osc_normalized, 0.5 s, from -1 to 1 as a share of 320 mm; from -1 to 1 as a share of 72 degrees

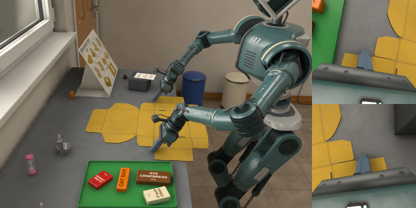R 503 -229 16, 52 -2 -85, -1 -100 2, 0. L 508 230 15, 52 -1 -85, 0 -100 1, 0. Base. Camera 532 1256 761, -2 -89 -46, -100 0 4

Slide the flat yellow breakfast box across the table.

[-0.010, 0.003, 0.006, 0.000, 0.000, 0.000, 0.73, -0.016, -0.003, 0.006, 0.000, 0.000, -0.007, 1.00, 0.000, 0.000, 0.000]
